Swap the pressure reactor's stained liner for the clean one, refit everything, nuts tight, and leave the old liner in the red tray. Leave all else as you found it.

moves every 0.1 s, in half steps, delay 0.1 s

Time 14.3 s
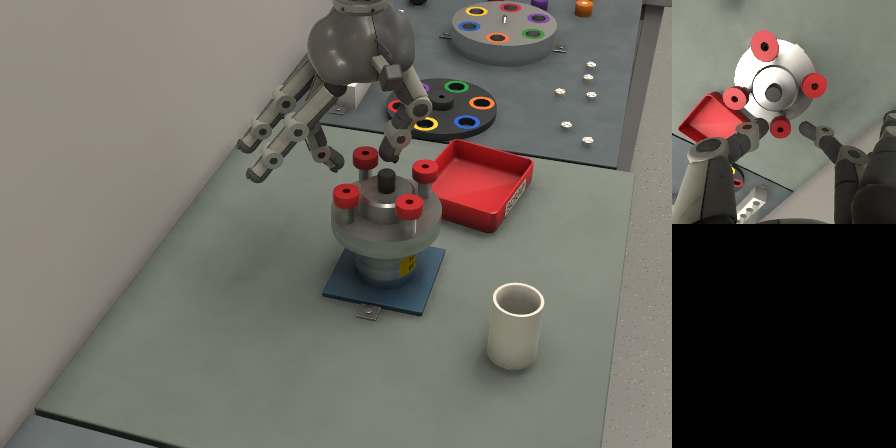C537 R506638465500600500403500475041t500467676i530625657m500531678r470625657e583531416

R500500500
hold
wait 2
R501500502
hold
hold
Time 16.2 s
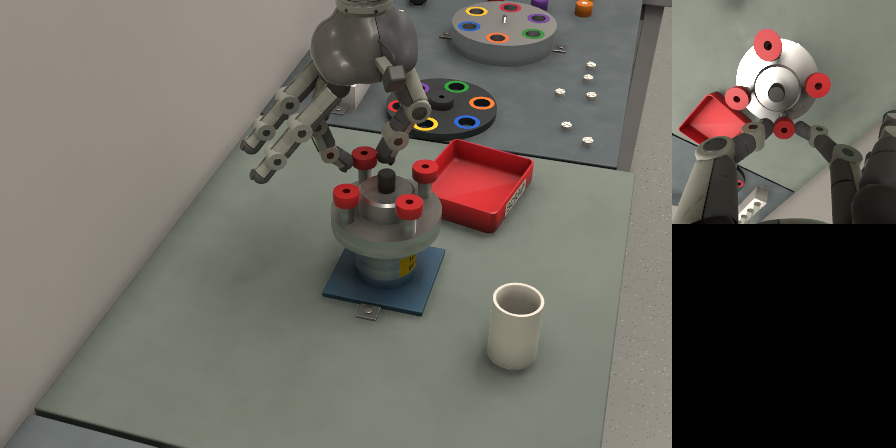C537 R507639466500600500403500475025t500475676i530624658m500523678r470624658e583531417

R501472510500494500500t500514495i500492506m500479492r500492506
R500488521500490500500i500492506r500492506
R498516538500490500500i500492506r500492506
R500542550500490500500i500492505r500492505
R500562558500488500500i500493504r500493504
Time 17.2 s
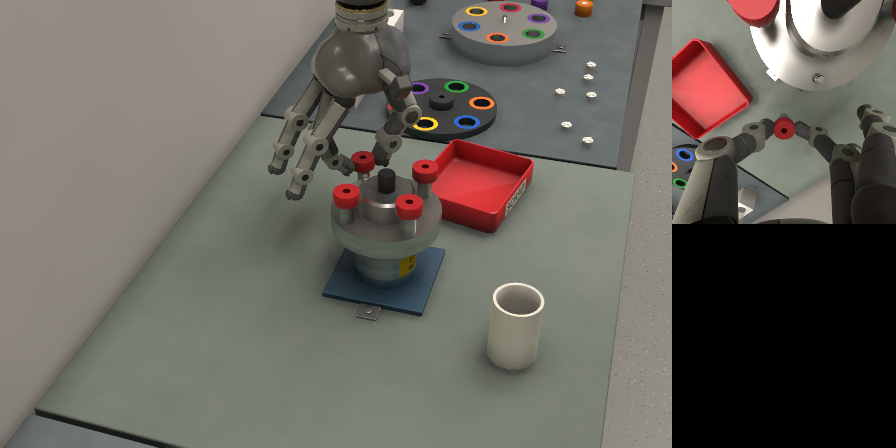C537 R507655486500600499409500459024t500476675i530601673m500522677r470601673e574541431

R500540506
R500526500500498500500
R502512499
R500504500
hold
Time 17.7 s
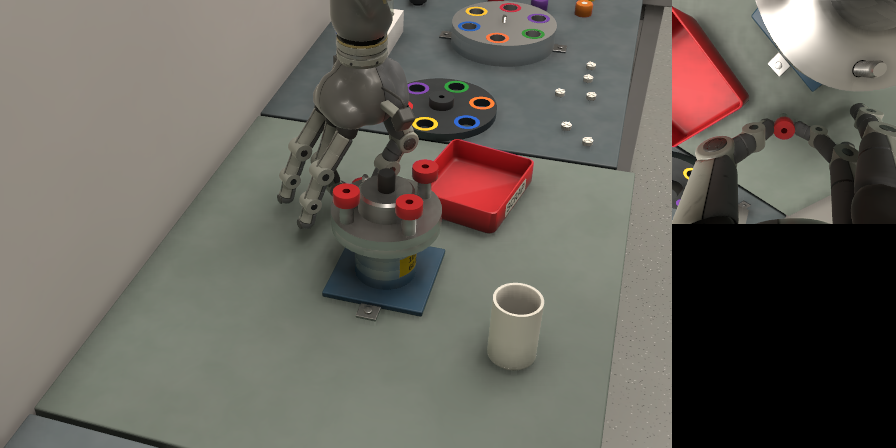C537 R507665488500600499411500455024t500476675i530595676m500522677r470595676e571545435

hold
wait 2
Rt500507498m500489497
R500498500t500500499m500499500
Rt500498500m500501500
Rt500497500m500502500
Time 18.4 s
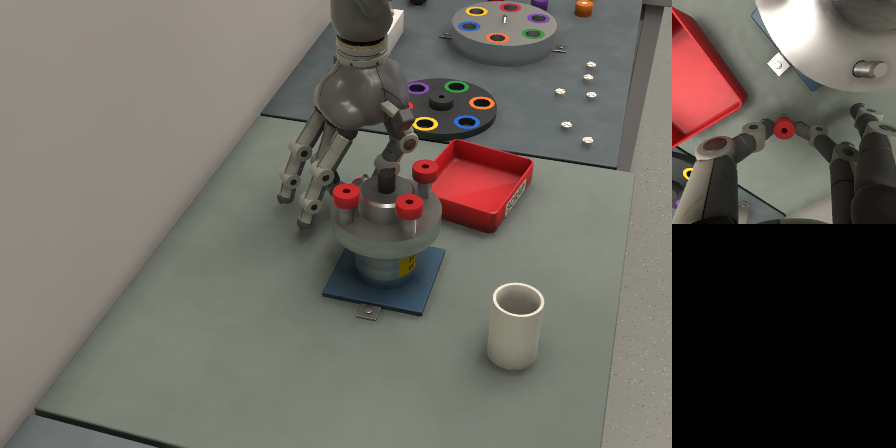C537 R507665488500600500411500455026t500475675i530595676m500524678r470595676e571545434

Rt500497500m500503499
Rt500493500i500508496m500506500r500508496
Ri500517491m500506500r500517491
R500498500i500517490r500517490
R500478500i500516489r500516489
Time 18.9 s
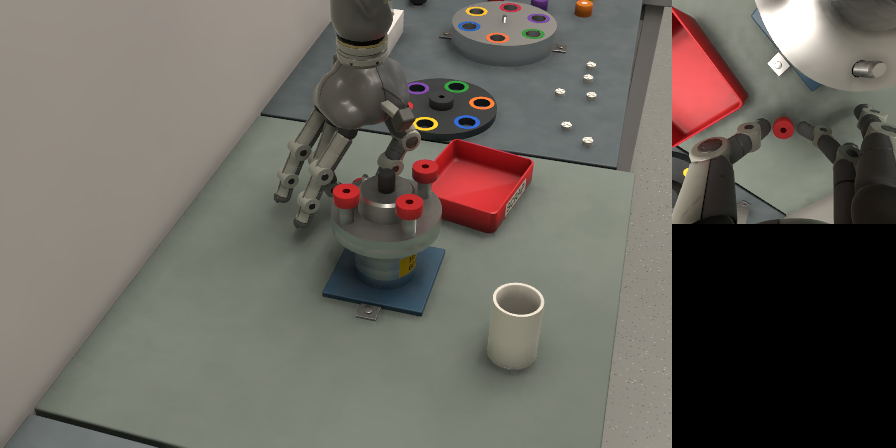C537 R507665488500600500411500455038t500469675i530603673m500529678r470603673e571545434

R501454498i500513490r500513490
R503428489i500511492r500511492
R506412477
R511412457i500503497r500503497
R515422437500498500500
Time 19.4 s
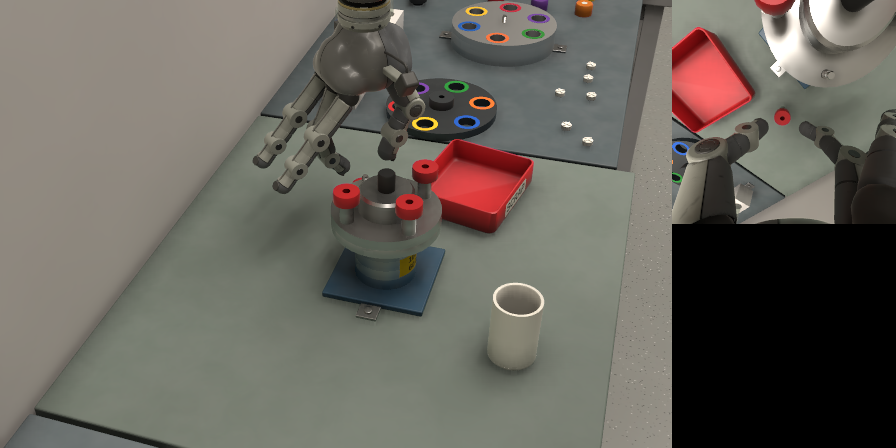C537 R507648485499600500411499455041t500467675i530623658m500531678r470623658e579536427

R519436420500494500500i500503497r500503497
R522450408499490498500i500503497r500503497
R524462404499488498500
R524470404499486498500
R523480408499486498500
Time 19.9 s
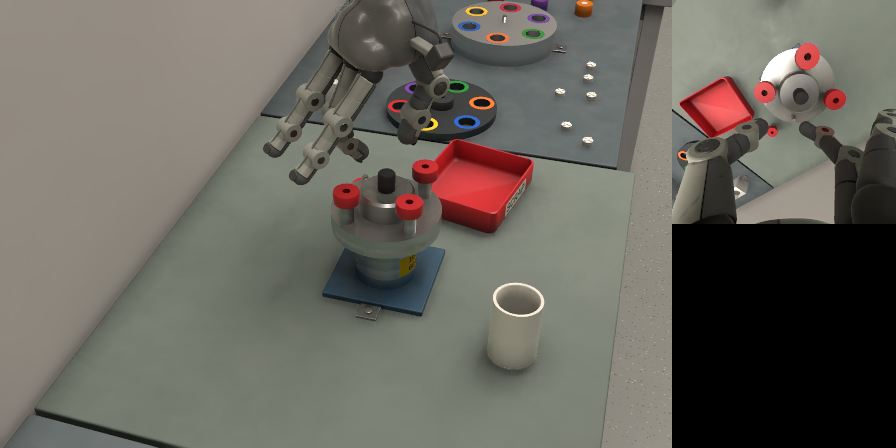C537 R513633461499600501415500448041t500467675i530621661m500531678r470621661e594526411

R520490417498486499500i500503497r500503497
R514508440498488499500
R508524464498490499500
R503534482498492499500i500503497r500503497
R498536494
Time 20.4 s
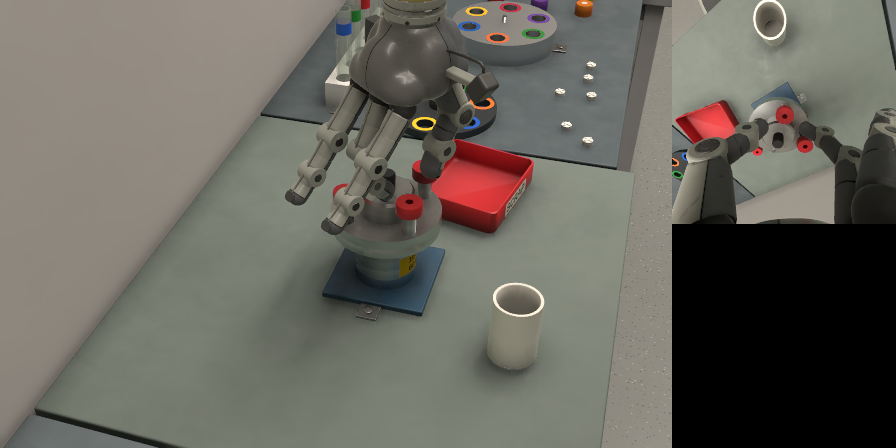C537 R517633444499600500421500439041t500467675i530619662m500531678r470619662e599524405

R477524494i500503497r500503497
R452506493i500506494r500503497
R439500490r500503497
R437502485
R468506468t500508499r500505496
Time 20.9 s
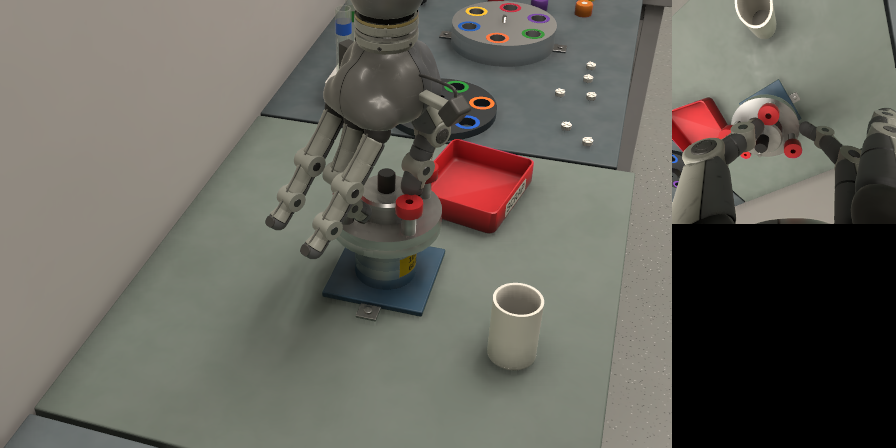C537 R509638443500600500422500438048t500460676i530618663m500531678r470616664e592526408

R513504457t500507499
R537500462t500503500r500506495
R545500475r500505496
R550502494t500494502r500504496
R559502510t500491503r500503497
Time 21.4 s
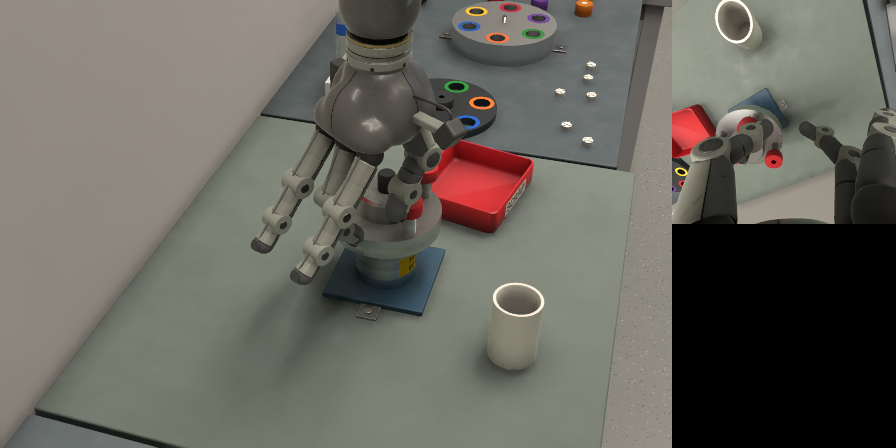C537 R511638433500600500422500437033t500475673i530619662m500531678r470622659e596525404

R534502532t500488504
R491502548t500488503
R478502538
hold
R494500502t500504499
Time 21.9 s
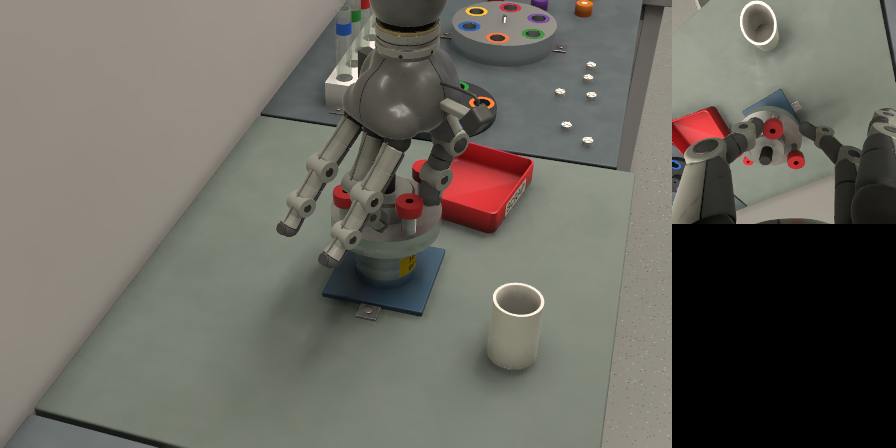C537 R515639441500600499421500438049t500459677i530619662m500531678r470624657e596525406

Rt500506499
Rt500507498
R485498504t500508498
R469496509t500509498
R451498502t500511498
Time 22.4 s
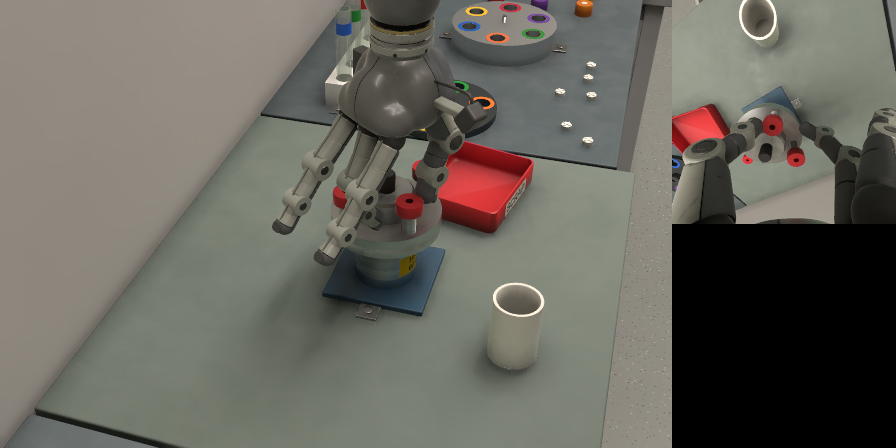C537 R514639442500600500422500438049t500459677i530619662m500531678r470624657e595525407

R442500487t500514498
R469502465t500515497
R512502455t500512498
R536498465t500501500
R540500478t500496501
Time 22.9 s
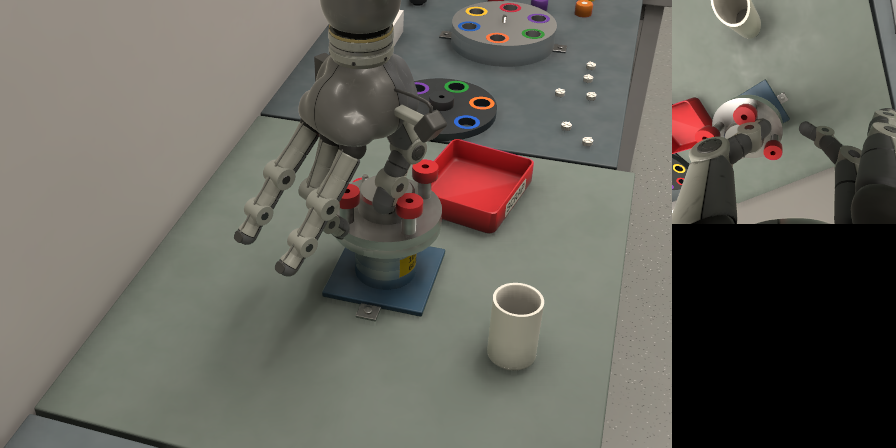C537 R506639437500600500422500437035t500473674i530619662m500531678r470624657e590527407

R546502495t500492502
R555500511t500489502
R532500532t500487503
R491500548t500486503
R466500541t500490502
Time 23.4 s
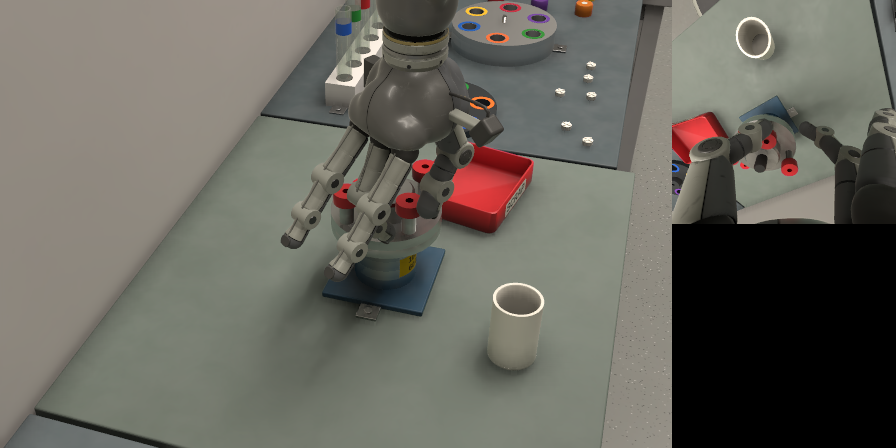C537 R517638436499600500422499438038t500470675i530619662m500531678r470624657e599524404

R456500527t500497501
R450500506t500503500
R443500491t500507500
R469502472t500511499
R510504455t500512498
